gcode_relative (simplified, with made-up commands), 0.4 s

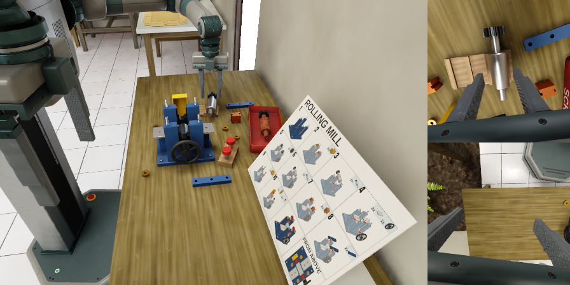R 368 -477 1139, 0 0 -100, 0 100 0, 128. L 564 207 882, 0 0 -100, 100 -4 0, 53. Base. Camera 593 -789 1424, -1 79 -62, 100 2 0

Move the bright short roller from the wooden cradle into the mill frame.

T2 G91 G1 X0.7 Y0.8 Z-35.3 A0.1 B0.1 C-0.4 S53.2
